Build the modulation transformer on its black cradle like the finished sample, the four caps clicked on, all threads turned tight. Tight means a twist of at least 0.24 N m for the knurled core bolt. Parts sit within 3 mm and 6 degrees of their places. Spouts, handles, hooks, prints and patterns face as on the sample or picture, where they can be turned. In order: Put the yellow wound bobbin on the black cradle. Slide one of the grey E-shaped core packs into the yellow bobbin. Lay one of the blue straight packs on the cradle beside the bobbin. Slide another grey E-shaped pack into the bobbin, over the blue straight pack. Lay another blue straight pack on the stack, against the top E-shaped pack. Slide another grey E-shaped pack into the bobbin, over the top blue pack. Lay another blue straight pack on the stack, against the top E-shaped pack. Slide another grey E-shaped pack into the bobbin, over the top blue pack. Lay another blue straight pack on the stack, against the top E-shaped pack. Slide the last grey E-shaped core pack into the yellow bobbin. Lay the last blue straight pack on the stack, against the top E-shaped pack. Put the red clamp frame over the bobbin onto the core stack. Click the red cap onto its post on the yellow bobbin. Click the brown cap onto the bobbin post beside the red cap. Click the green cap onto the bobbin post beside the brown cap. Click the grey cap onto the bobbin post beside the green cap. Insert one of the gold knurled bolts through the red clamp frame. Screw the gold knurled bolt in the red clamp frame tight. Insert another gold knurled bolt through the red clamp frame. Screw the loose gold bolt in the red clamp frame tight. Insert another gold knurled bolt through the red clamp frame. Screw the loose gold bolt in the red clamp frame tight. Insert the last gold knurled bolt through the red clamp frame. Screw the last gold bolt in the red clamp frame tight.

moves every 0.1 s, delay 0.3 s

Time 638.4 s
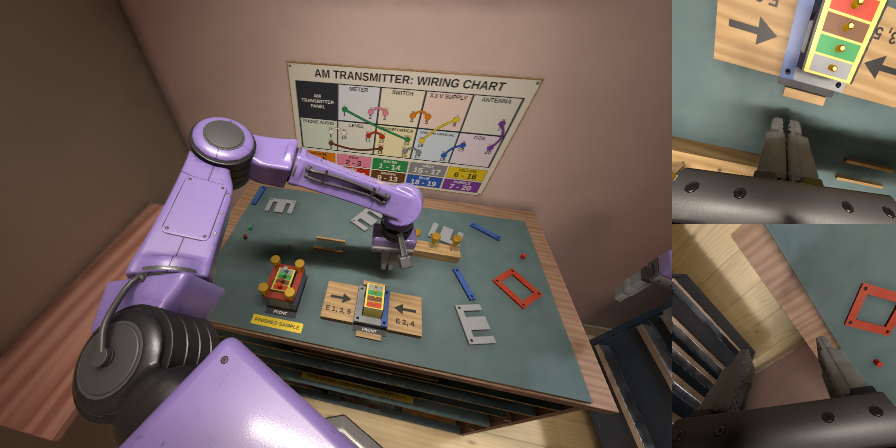C548 R655630311500600500419500559069e613565239 L532647350500600499400500509013e455562343 E536548

L490488567499466500500
L491488567499467500510
L491490568499467499500e522511501
L491495567499468499500e527517500
L492509561500472499500e532527500
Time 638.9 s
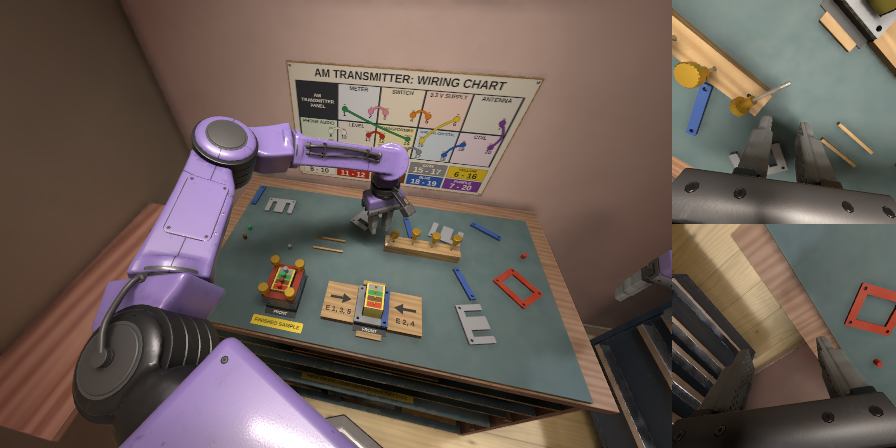C548 R655629311500600500419500559069e613565239 L529641376501600497407500464038e455561343 E536548

L493525552500479499500
L496540535501488500500
L498547520501494500500
L499542508
L500532502
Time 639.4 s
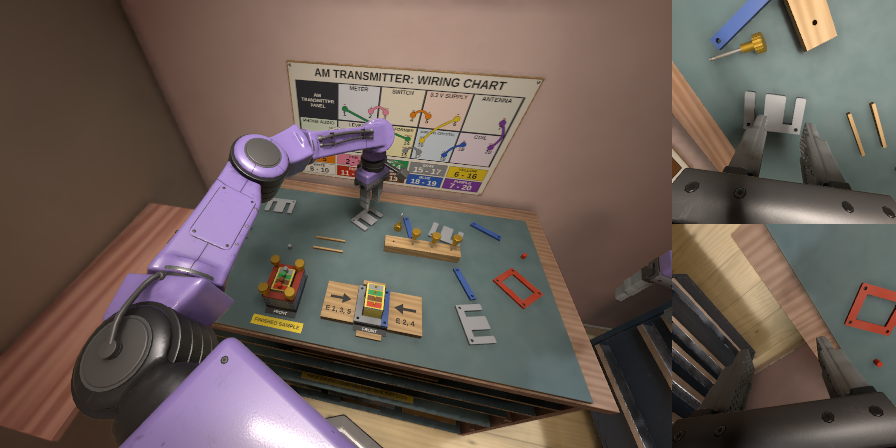C548 R655629311500600500419500559069e613565239 L526643400504600495428499431038e466568343 E536548

L500519500
L501511500
hold
hold
hold
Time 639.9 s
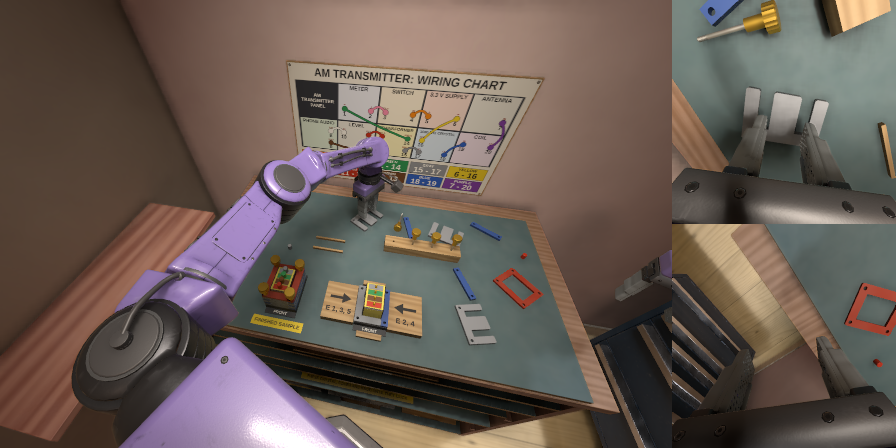C548 R655629311500600500419500559069e613565239 L525656404503600496430500429038e474580341 E536548

hold
L500504500
L500509499
L500514499
L500516499
L500513500
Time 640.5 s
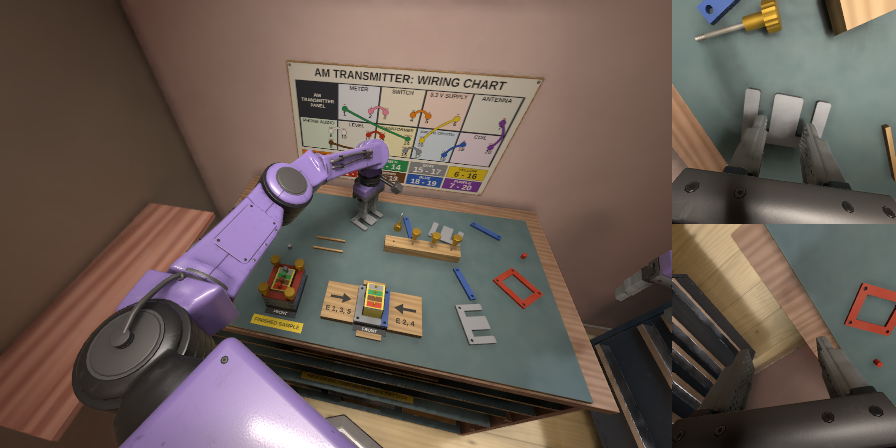C548 R655629311500600500419500559069e613565239 L525658404503600496430500429038e475581341 E536548

L500509500
L500505500
hold
hold
L500500500500500500462
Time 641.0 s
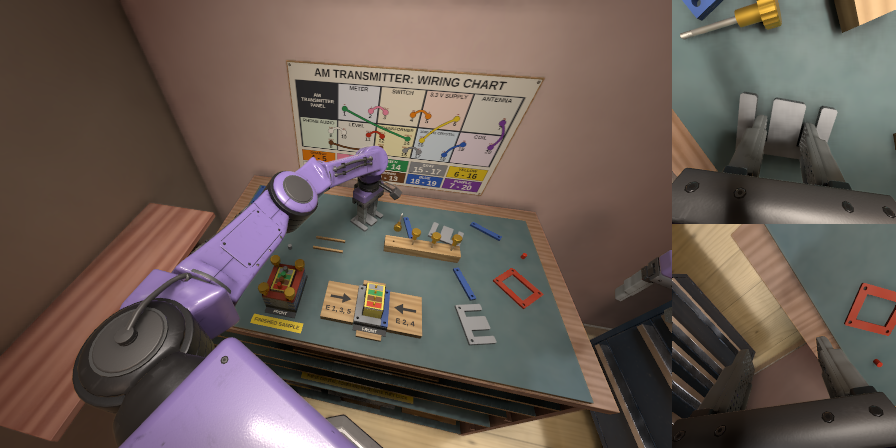C548 R655629311500600500419500559069e612565239 L525663404503600496430500429038e477584340 E536548

hold
hold
hold
hold
hold
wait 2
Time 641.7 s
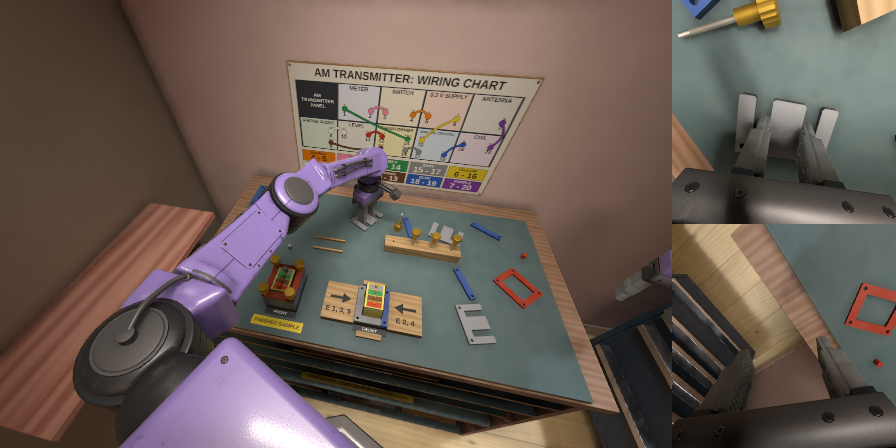C548 R655629311500600500419500559069e612565239 L525664404503600496430500429031e478585339 E536548

L500491500
L500482500
L501464499
L500450495500501500500e478466509
L502441485500507500500
L504442473500516500500
L506453459500532500500
L508467447499545500500e467472503
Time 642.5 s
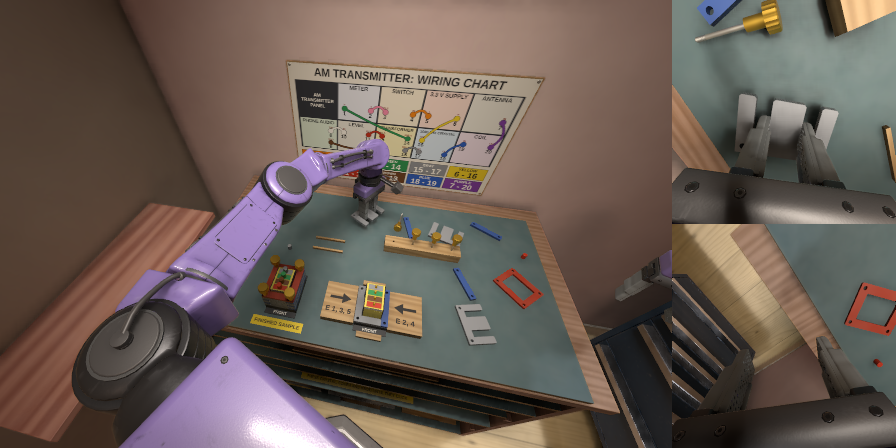C548 R655629311500600500419500559069e612565239 L525658403503600496430500429031e474578341 E536548

L509480440499555500500
L510487437499559500500
L510490436499561500500e480492500
L510492435499561500500e485495500
L510492435499562500500e489498500
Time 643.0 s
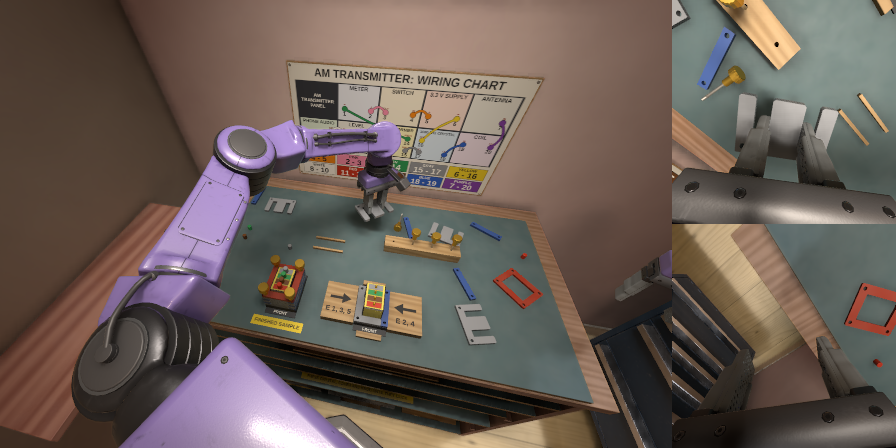C548 R655629311500600500419500559069e612565239 L528639388502600496407500464031e461564343 E536548

L510492436500561500500e493499500
L510492436500561500500e498499500
L510492436500561500500e502500500
L510493436499561500500e506501500
L510493436499561500500e509502500
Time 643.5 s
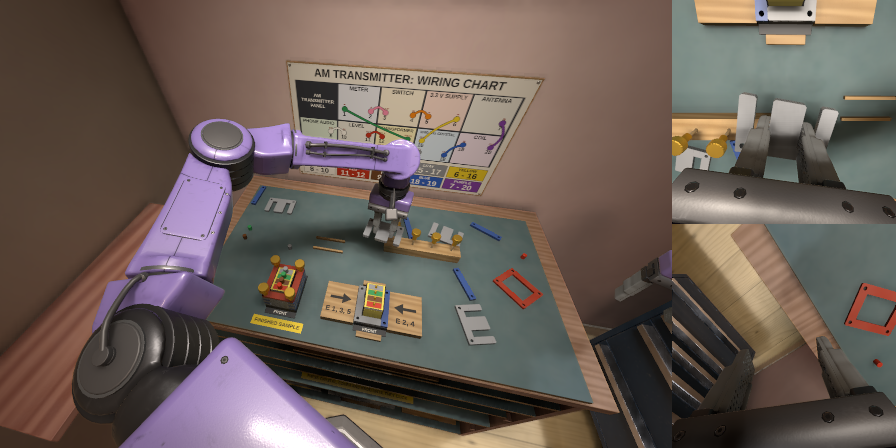C548 R655630311500600500419500559069e612565239 L532636363498600495410500545031e454562343 E536548

L511496437499561500500e513504500
L511502439500559500500e517507500
L509518446500547500500e521514500
L507533456500533500500e519520501
L504546471500518500500e517526501
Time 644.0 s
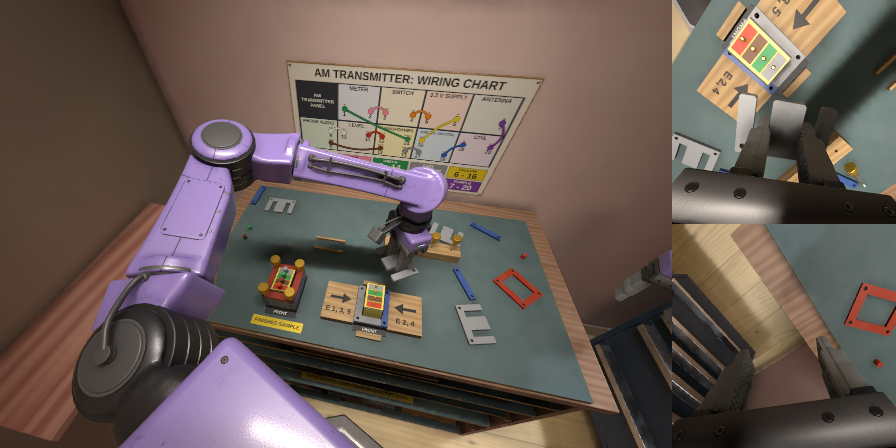C548 R655630311500600500419500559069e612565239 L536633338495600499473500596031e456562343 E536548

L502551484e513529501
L501545493
L500534498
L500521499
L499511500
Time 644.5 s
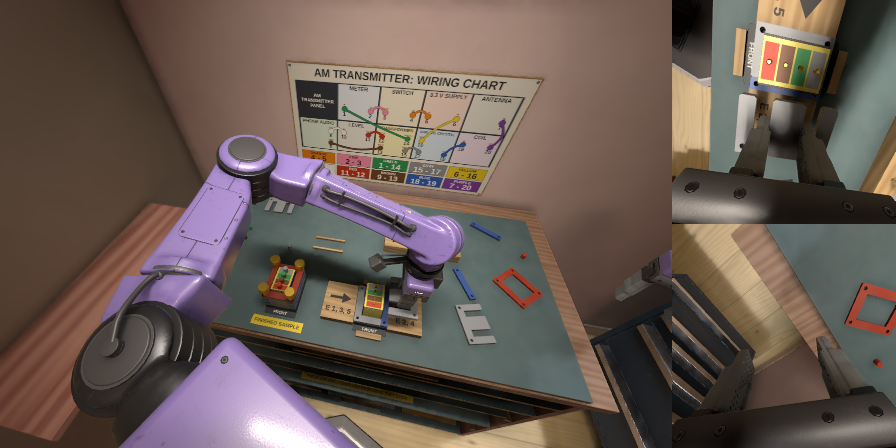C548 R655629311500600500419500559069e612565239 L539646322495600501520500598031e463570344 E536548

hold
L500501500
hold
hold
hold
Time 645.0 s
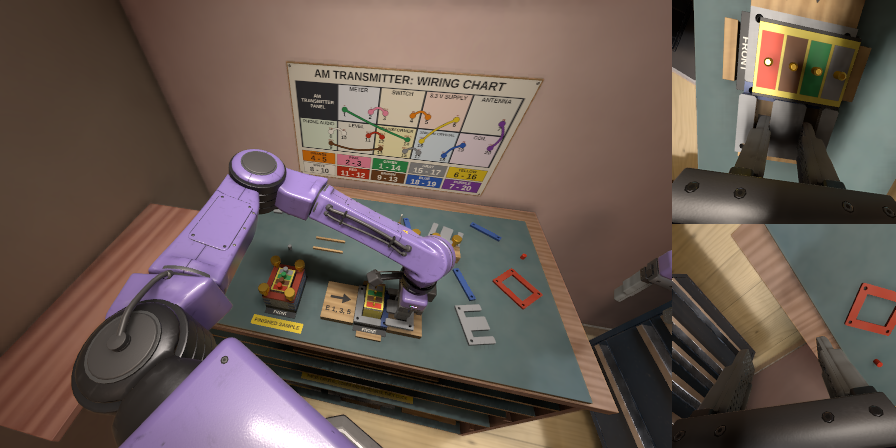C548 R655630311500600500419500559069e612565239 L539656321495600501520500598031e465576343 E536548

L497500500
L494502501
L491503502500500499500
L489502503
L488500502
L487499502
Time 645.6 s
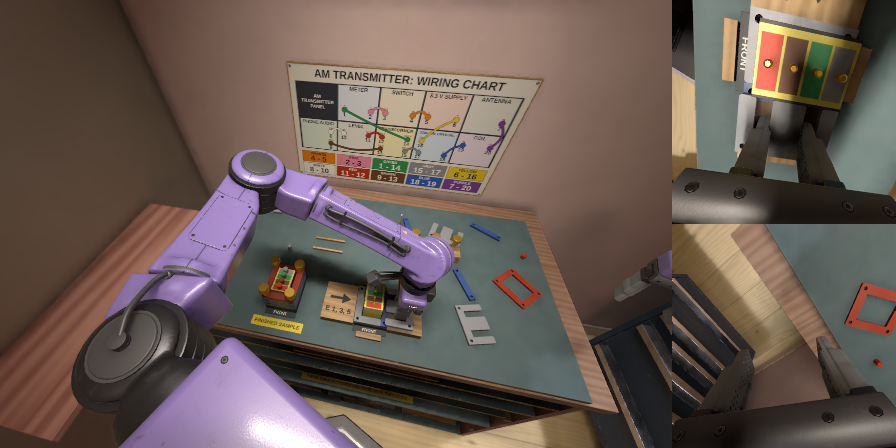C548 R655630311500600500419500559069e612565239 L538657321495600501520500598031e464576344 E536548

L488499502
L489500502
L491500502
L493500501
L496500500e496504501
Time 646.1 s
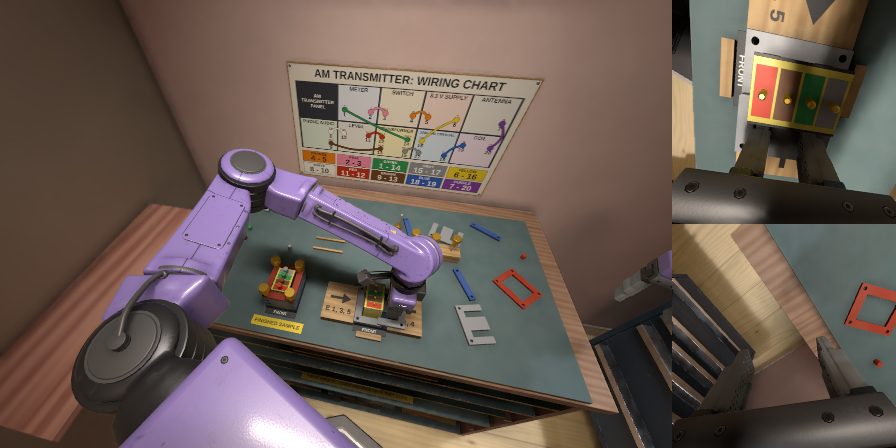C548 R655630311500600500419500559069e613565239 L534657322496600501520499598031e460576344 E536548

hold
hold
hold
hold
L499500500500500500510
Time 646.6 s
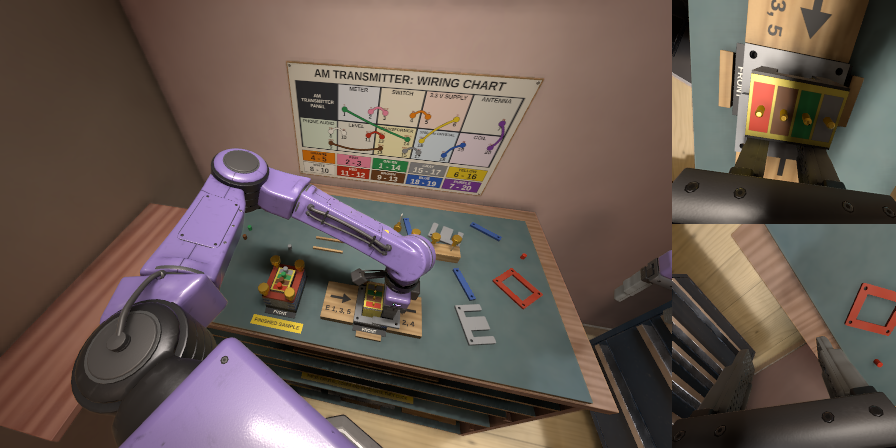C548 R655630311500600500419500559069e612565239 L531657323496600501520499598031e457576344 E536548

L499500500500500500506
hold
hold
hold
hold
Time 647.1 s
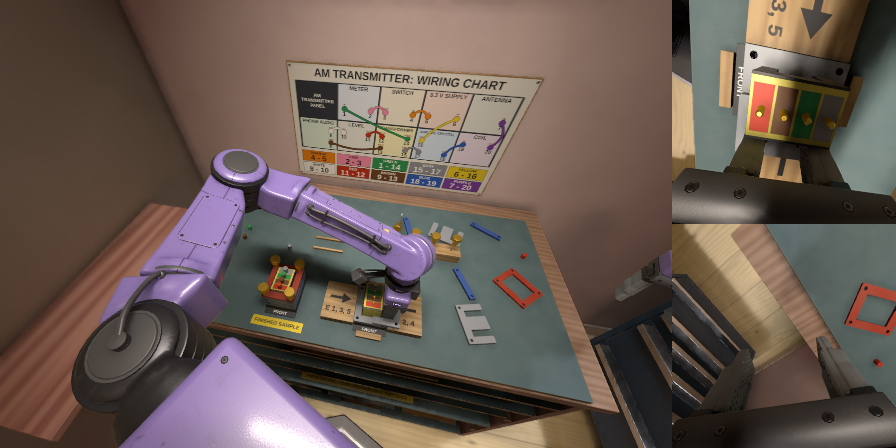C548 R655629311500600500419500559069e612565239 L531657323496600501520500598037e457576344 E536548

L499496500
L499492500
L499489500
L500490500500500500487
L507493498
L516497497499500499482
L528499494499500497500
L535500493499500497494e527506497
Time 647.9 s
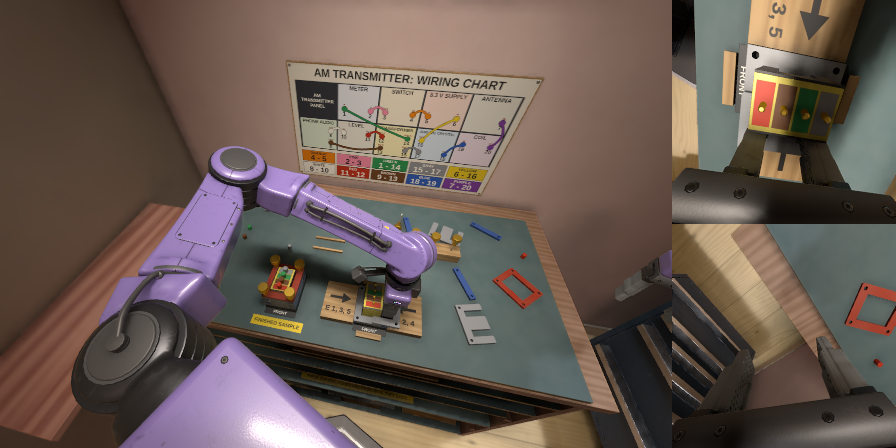C548 R655630311500600500419500559069e612565239 L531654323496600501520500598026e456574345 E536548

L532500493499500497500
L523500495
L512504497500500498500
L504508499
L501510500
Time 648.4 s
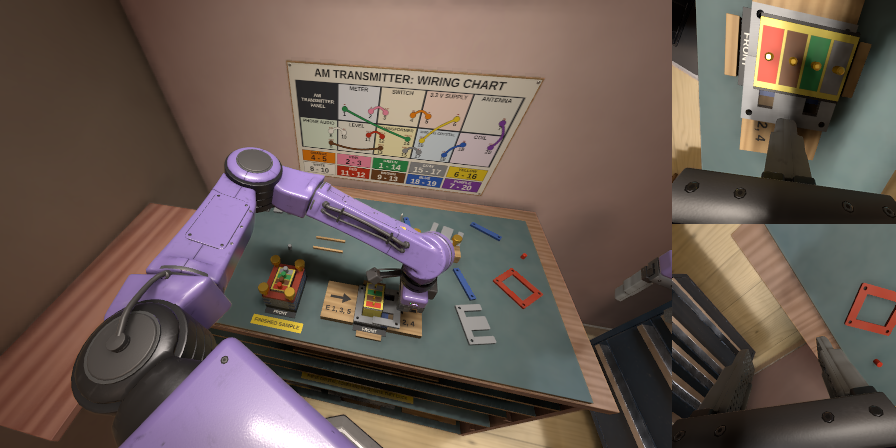C548 R655630311500600500419500559069e612565239 L541654321498600500520500598000e464575344 E536548

L499508501
L496505501
L492502501
L489501502
L488500502
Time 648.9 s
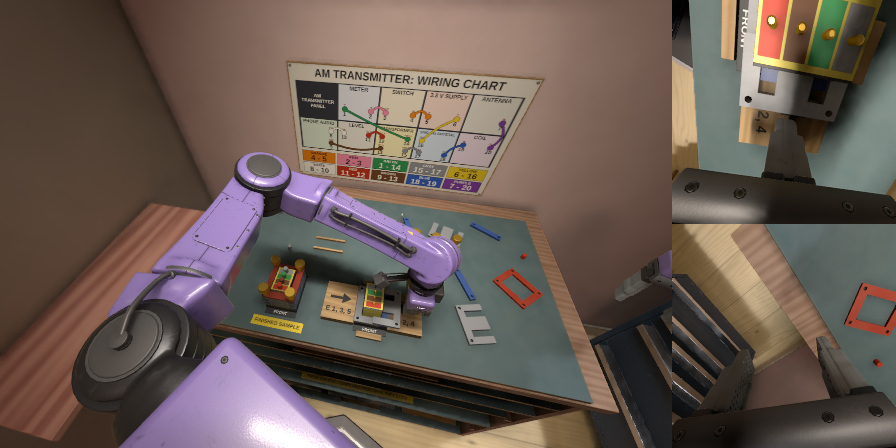C548 R655630311500600500419500559069e613565239 L544657320500600500520500598000e467577343 E536548

L488500502
L488500502
L488500502
L488500502
L490500502e489503501
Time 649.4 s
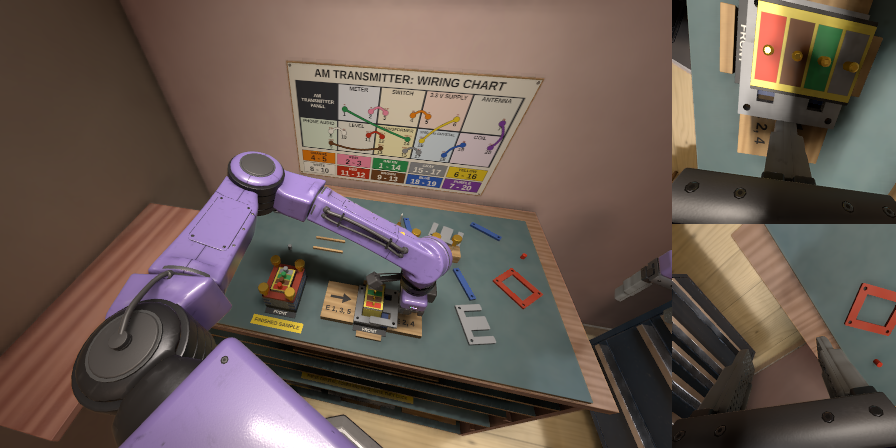C548 R655630311500600500419500559069e613565239 L540657321500600500520500598000e463577344 E536548

L492500502
hold
hold
hold
hold
